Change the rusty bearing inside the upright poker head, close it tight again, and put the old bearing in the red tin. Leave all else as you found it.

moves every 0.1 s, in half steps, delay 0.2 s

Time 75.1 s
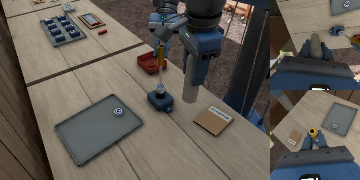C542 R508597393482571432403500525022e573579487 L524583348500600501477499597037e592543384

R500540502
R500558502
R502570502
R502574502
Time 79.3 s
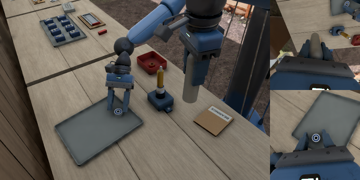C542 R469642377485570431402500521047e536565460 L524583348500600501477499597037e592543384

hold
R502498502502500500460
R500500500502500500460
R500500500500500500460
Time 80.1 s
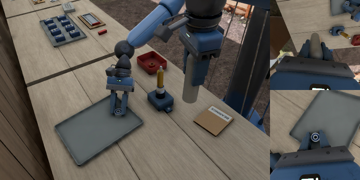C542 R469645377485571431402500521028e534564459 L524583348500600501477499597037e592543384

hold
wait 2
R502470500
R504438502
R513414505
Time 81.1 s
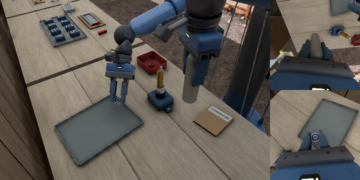C542 R472625379485571431402500522028e546572467 L524583348500600501477499597037e592543384

R567416521498502500500
R577426524
R585438527500502498500
R592456531500502498500
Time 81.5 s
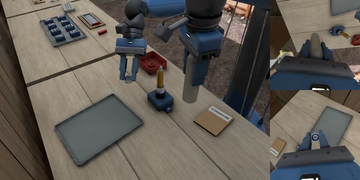C542 R485606383483571431403499523028e558576475 L524583348500600501477499597037e592543384

R594474531
R575498523498502500500
R548518515
R523518508
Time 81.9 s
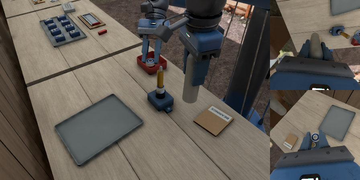C542 R504597389482571432403500525028e570579484 L524583348500600501477499597037e592543384

hold
hold
hold
R502506500
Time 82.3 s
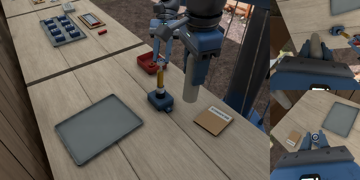C542 R508600391482570431403500525028e573579487 L524583348500600501477499597037e592543384

R504514500
R504518502
R502518502
R500524500
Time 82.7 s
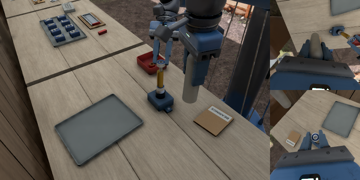C542 R509603390482570431403500525028e573579487 L524583348500600501477499597037e592543384

R502532502
R502538504
R502546504
R502544502
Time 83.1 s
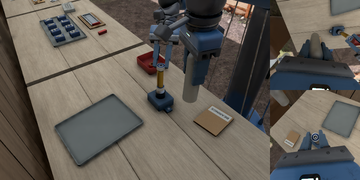C542 R508605390481569430403499525028e574579488 L524583349500600501477499597037e592543384

hold
hold
hold
R502516502
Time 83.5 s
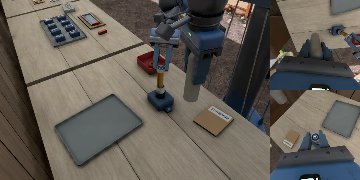C542 R508608390481568429403499525028e574579488 L524582349500600501477499597037e593543384

R502506502508500495519
R502502502
hold
R502502502
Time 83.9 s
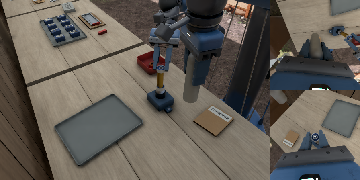C542 R508608390482570431403500525027e574579488 L524583348500600501477499597037e592543384

hold
hold
R500498504 L498498504
R507494525 L489498525500504500500
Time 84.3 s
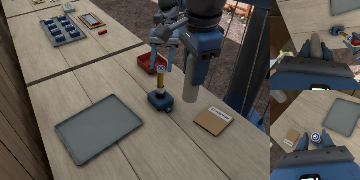C542 R509608391482571432403500525046e574579488 L524583348500600501477499597037e592543384

R513490547 L477496551500510500500
R513486553 L468494576500516500500
R507484552 L463492592500518500500
R490488557500508500500 L464494598500520500500
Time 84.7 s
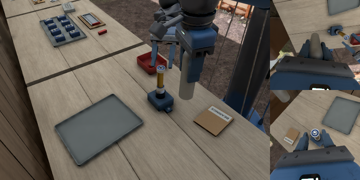C542 R510607397482571432403500525046e579579492 L520583355500600501482499598037e590543389

R470492563502518500500 L466496598500520500500
R453494571502526500500 L470496598500520502500
R441492574500530502500 L476496595500518502500
R446492564500528502500 L484496578500516500500
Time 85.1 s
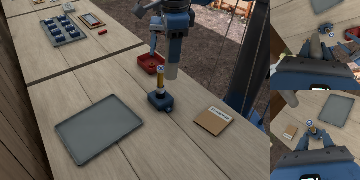C542 R508604408478571433405500532046e583578495 L513583375501600501495499600037e587543397

R459494546500522500500 L490496557500512500500
R478498524500512500500 L495496531
L499496508
hold
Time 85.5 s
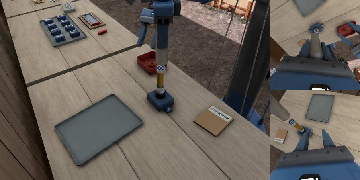C542 R497603422465571439413500550046e586578494 L509582392500600501507499600037e585544405

R502498498
hold
hold
hold
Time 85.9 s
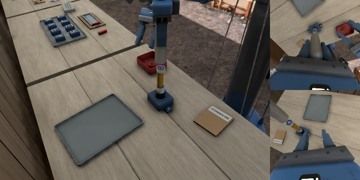C542 R496603423464571440414500551046e586578494 L509582393500600501508499600037e585544406

hold
hold
hold
L502516502
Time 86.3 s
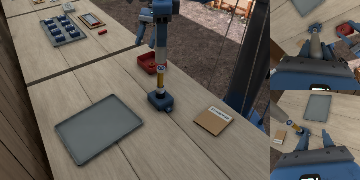C542 R496603423464571439414500551046e586578494 L509582393500600501508499600037e585544406

R502498502 L504534504
L504534504
L500520502500504500500
L500508502500522500500
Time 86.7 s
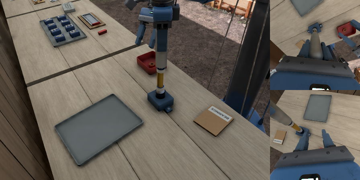C542 R496603423464571439414500551046e586578494 L509588393500600501508499600037e586545406

L500500500500542500500
L502500500500550502500
L500502500502550502500
L500502502502552500500
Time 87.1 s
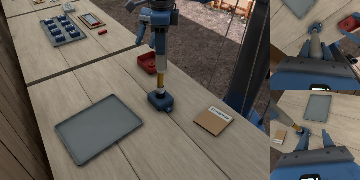C542 R496603423464571439414500551046e586578494 L509590393500600500533500594037e587545406

L500502502500552500500
L500504502502552500500
L500500502502548500500
L500504502500528502500
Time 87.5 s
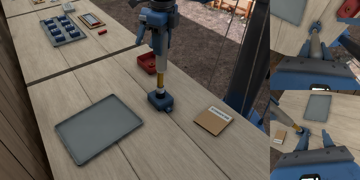C542 R496603423464571440414500551046e586578494 L509591393500600500567499574037e587546406

L502510502500508502500
L502506502
L500500502502500500500
hold
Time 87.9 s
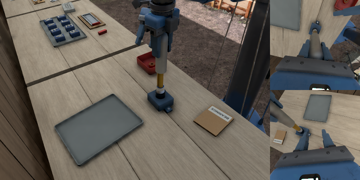C542 R496603423464571439414500551046e586578494 L509593393500600500576500565037e587546406

hold
L500508502500492500500
L502522502500484500500
L502532502500478500500
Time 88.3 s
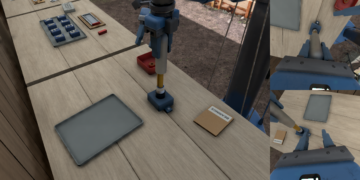C542 R496603423464571439414500551046e586578494 L509594393500600501575500567037e587546406

L502534502502476500500
L500534502502476500500
L500536502500476500500
L500534502500476500500
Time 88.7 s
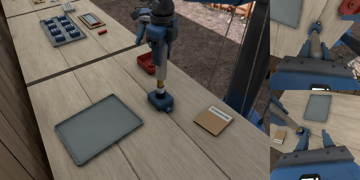C542 R496603423464571439414500551046e586578495 L509602393500600501562499579037e588547406

L502532502500476500500
L502528502500482500500
L502524502500486500500
L502524502500488500500
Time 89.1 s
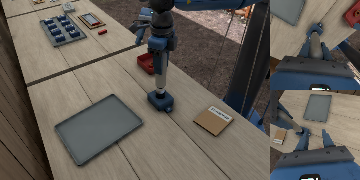C542 R496603423464571439414500551046e586578495 L509610393500600501549499587037e588547406

L502534502500498500500
L502538502502542500500
R494504497500500500500 L504538502502588500500
L502518504502608498500
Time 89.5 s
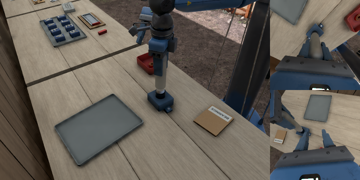C542 R497602423464571439414500551046e586578494 L509611393499600500547500588037e587545406

L505502506500610498500
L502502504500612500500
L502502504500612500500
L502502504500612500500
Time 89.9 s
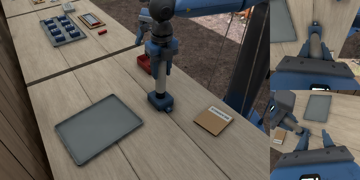C542 R496603422464571439414500551046e586578495 L509615393500600501598500518037e587546406

L502502504500612500500
L502502504500614502500
L502502504500614502500
L502502504500612502500
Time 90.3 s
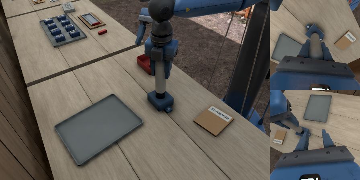C542 R496603423464571439414500551046e586578495 L509615393500600501585500448037e587546406

L502502504500612502500
L502502504502612502500
L502502504502612502500
L502502504502612502500
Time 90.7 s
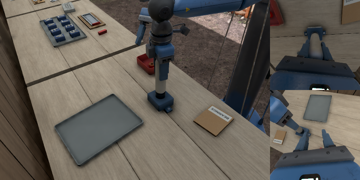C542 R496603423464571439414500551046e586578495 L509615393501600500508500400037e587546406

L502502504502612502500
L502502504502612502500
L502502504502614502500
L502502504502614502500
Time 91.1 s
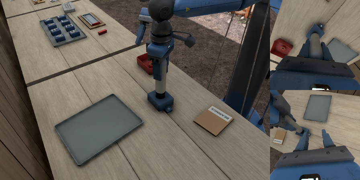C542 R496603423464571439414500551046e586578495 L509615393500600500432500427037e587546406

L502502504502612500500
L502502504502612500500
L502502504502612500500
L502502504502612500500
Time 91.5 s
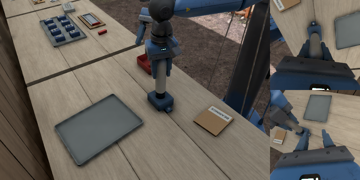C542 R496603423464571439414500551046e586578495 L509615393500600500400500492037e587546406

L502502504502612500500
L502502504502612500500
L502504504502604500511
L502504504502566500500
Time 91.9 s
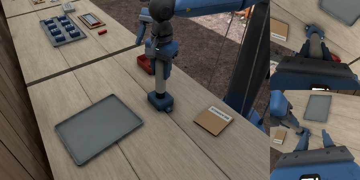C542 R496603423464571439414500551046e586578495 L509615393500600500435500576037e587546406

hold
hold
hold
hold
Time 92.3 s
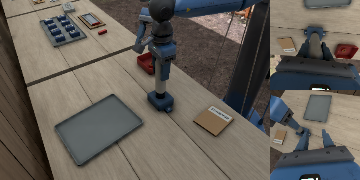C542 R496603423464571439414500551046e586578495 L509615393500600500459500591048e587546406

hold
hold
hold
L502498500500456500500
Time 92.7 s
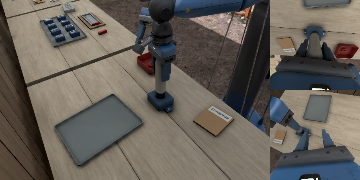C542 R496603423464571439414500551046e586578495 L509616394500600501459499591048e587546406

L500498500500410500500
L500500500500392498500
L500500500500390498500
L500498500500392500500
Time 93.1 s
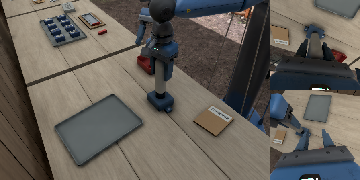C542 R496603423464571439414500551046e586578495 L509616393500600501424499565048e588547406

L500498502500392500500
L502500502500392498500
L500498500500392498500
L500498500500392500500
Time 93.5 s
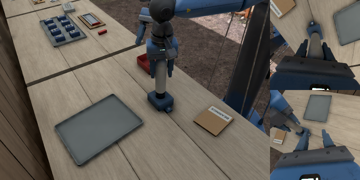C542 R496603423464571439414500551046e586578495 L509616394500600501402500478048e587546406

L500500500500390500500
L502500500500390498500
L500498500500392498500
L500498500500392500500
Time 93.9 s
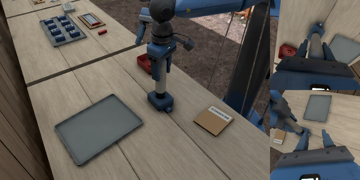C542 R496603423464571439414500551046e586578495 L509616394500600501442501419048e588546406

L500498500500392500500
L502500500500392500500
L500500500500392500500
L500500500500392498500
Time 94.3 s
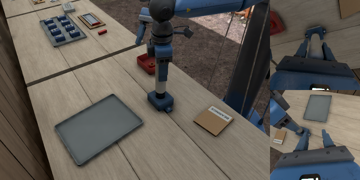C542 R496603423464571439414500551046e586578495 L509615393500600501530501405048e588547406

L500498500500392498500
L500498500500392500500
L500500502500390500500
L502500500500390500500
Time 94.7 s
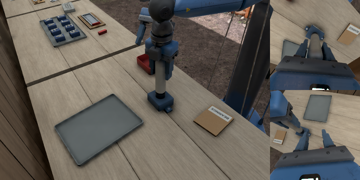C542 R496603423464571439414500551046e586578495 L509615393500600501590500457048e587546406

L500498500500392500500
L500498500500392500500
L500498500500392500500
L500500500500392498500
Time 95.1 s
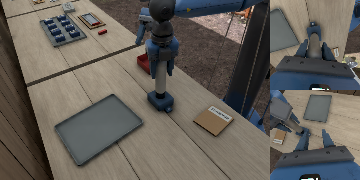C542 R496603423464571439414500551046e586578495 L509615393500600501593500538048e587546406

L500498500500398498460
L500498500500432500460
L502500500500468500460
L502500502500488500467
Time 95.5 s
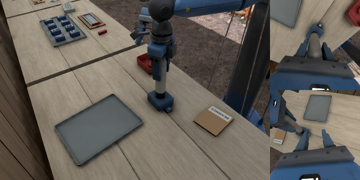C542 R496603423464571439414500551046e586578495 L509615393500600501550499587047e587546406

L504500504500498500490
L504500504502502500490
L504500504502526500490
L504500504502570500500
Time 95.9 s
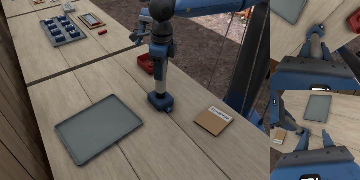C542 R496603423464571439414500551046e586578495 L509615393500600500542500591037e587546406

L502500504502602500500
L502500504502610500500
L502500504502612500500
L504500504502614500500
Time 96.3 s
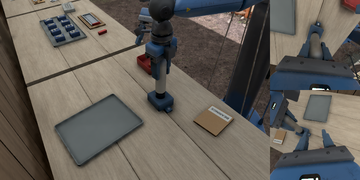C542 R496603423464571439414500551046e586578495 L509615393500600500588500547037e587546406

L504500504500612500500
R500498502 L502500504500612500500
L502500504502614500500
L502500504502614500500
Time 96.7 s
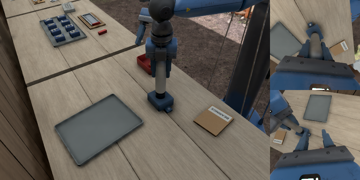C542 R496603423464571439414500551046e586578495 L509615393500600500594500466037e587546406

L502500504502612500500
L502500504502612500500
L502500504502614502500
L502500504502614502500
